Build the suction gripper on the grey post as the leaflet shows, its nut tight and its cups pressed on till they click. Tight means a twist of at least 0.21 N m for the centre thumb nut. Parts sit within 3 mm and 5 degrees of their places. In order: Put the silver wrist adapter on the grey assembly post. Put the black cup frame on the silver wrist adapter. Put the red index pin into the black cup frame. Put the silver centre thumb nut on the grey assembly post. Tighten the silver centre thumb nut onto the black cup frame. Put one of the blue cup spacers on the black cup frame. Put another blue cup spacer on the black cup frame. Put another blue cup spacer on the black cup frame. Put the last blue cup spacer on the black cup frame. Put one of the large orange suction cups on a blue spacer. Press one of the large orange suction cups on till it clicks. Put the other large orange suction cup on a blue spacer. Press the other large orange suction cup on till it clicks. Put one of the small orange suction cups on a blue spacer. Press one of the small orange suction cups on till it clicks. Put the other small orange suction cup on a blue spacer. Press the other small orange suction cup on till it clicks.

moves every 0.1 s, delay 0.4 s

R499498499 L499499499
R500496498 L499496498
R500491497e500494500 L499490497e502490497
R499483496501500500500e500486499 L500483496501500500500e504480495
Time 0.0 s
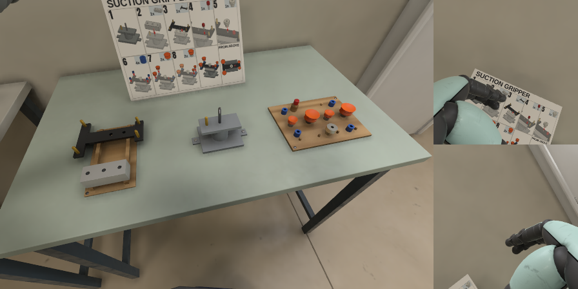C552 R562515307428513568567486573081t513490603i518589604m503590605e635534219 L465518328574533559563499422081t513510603i518411604m503411605e392498236

R499477496e500478498 L500477496e505473494
R500474497e499475498 L499474497e506472494
R500473498e498473497 L499473498e506472494
R499476499e498474497 L499475499e506474495
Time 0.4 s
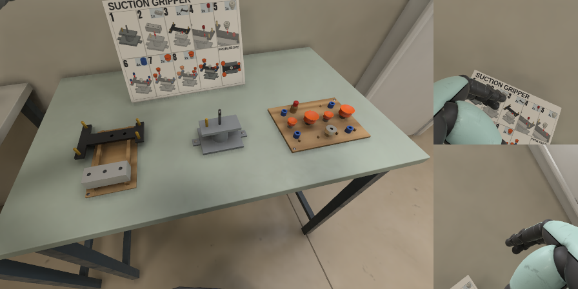C551 R562514308428513568567485573081t513490603i518589604m503590605e635535221 L466518329574532559563499422081t513510603i518411604m503411605e393498236

R499480500e499475496 L499480500e505476497
R500481500e499476496 L499481500e504477498
R500479499e499475496 L499479499e504476497
R500479499e498473495 L499479499e504476498
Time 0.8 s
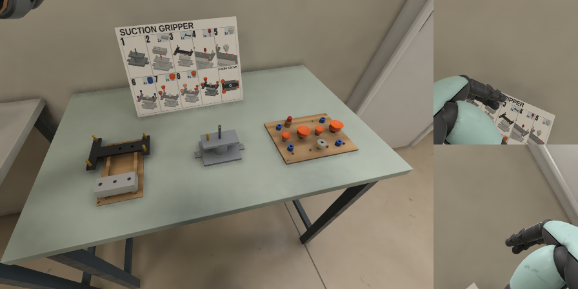C549 R563514313428513568567485573081t513490603i518589604m503590605e635537226 L466518334574532559563499422081t513510603i518411604m503411605e395498240

R499480499e498473495 L499480499e504476499
R499479499e498473496 L499479499e504476499
R500478499e498472495 L499479500e504476499
R500478500e497471495 L500479500e504476499
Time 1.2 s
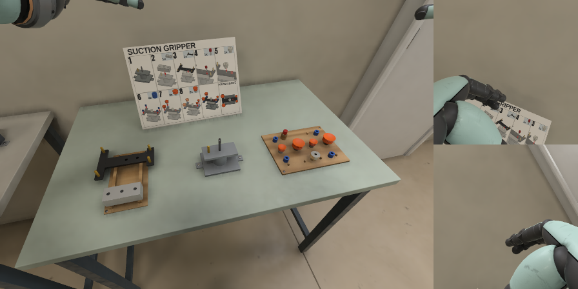C546 R563516319428513568567485573081t513490603i518589604m503590605e634534229 L466520340574532559563499422081t513510603i518411604m503411605e398497243

R499480500e497471496 L500480500e503478500
R499482500e498473496 L499482500e502479501
R499487500e498476496 L499487500e501481502
R500493500499500500500e499486498 Le500490502
